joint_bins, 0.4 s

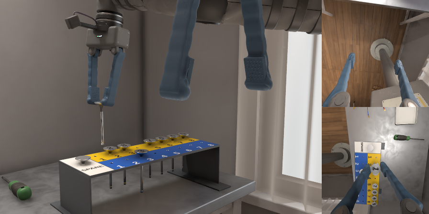R joints 96 -20 86 61 52 128 23, 674 -293 242, 6 17 -98, 95 -31 0, 31. L joints 114 26 -85 122 -100 112 -148, 338 43 308, 0 0 -100, -48 -88 0, 124. Camera 270 425 336, 34 -93 -14, -94 -34 0

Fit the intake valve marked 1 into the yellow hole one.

123 127 126 124 136 124 135 2 128 128 128 128 128 128 128 255
